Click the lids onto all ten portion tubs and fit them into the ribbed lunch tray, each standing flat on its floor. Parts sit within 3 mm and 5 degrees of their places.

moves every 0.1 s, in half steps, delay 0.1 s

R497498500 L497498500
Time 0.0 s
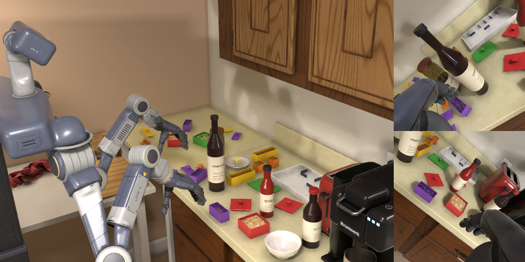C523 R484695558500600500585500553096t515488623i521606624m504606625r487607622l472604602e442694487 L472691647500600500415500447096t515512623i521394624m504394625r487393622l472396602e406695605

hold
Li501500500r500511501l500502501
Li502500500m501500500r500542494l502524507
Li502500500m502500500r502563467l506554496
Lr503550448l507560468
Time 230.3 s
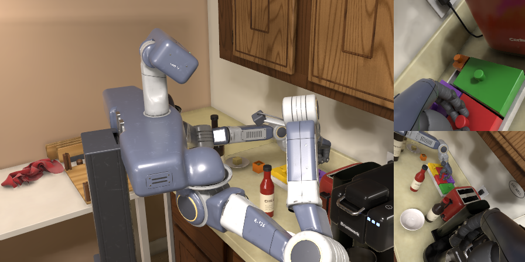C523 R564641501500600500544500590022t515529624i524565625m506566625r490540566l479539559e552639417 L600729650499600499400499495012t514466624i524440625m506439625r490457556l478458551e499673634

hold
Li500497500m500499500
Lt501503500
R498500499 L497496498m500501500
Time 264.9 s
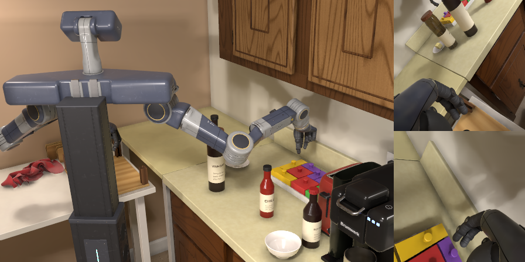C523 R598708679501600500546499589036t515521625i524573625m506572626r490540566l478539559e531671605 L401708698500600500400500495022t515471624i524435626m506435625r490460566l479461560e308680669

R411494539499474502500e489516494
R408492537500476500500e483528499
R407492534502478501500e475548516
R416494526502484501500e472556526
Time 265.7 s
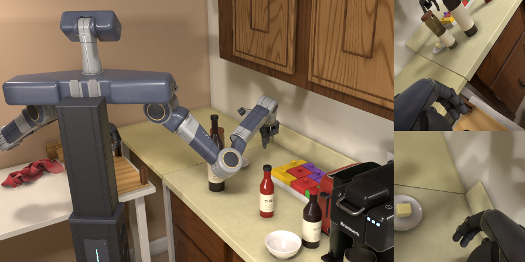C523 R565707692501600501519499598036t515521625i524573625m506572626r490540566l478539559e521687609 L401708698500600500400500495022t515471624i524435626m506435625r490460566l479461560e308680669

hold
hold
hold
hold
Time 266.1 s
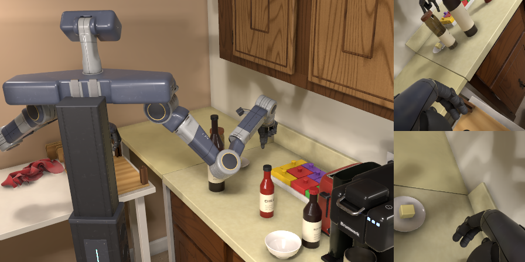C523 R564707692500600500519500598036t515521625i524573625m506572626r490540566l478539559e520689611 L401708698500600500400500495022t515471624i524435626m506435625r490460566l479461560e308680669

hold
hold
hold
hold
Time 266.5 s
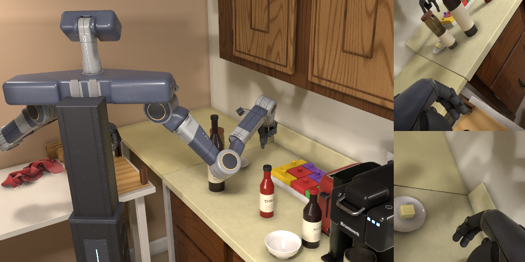C523 R564707692500600500519500598036t515521625i524573625m506572626r490540566l478539559e520689611 L401708698500600500400500495022t515471624i524435626m506435625r490460566l479461560e308680669

hold
hold
hold
hold
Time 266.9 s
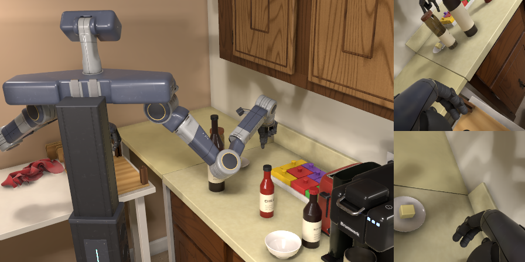C523 R564707692500600500519500598036t515521625i524573625m506572626r490540566l478539559e520689611 L401708698500600500400500495022t515471624i524435626m506435625r490460566l479461560e308680669

done
